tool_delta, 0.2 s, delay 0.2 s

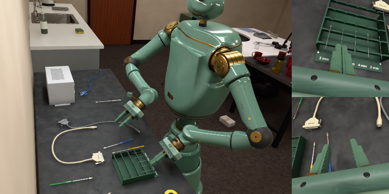R -52 724 1001, -67 60 -44, -53 3 85, 40. L 122 773 793, -74 59 -32, -39 1 92, 0. Camera 816, 6 49 87, 99 -11 0

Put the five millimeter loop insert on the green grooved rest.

R500500500500500500500 L498500501
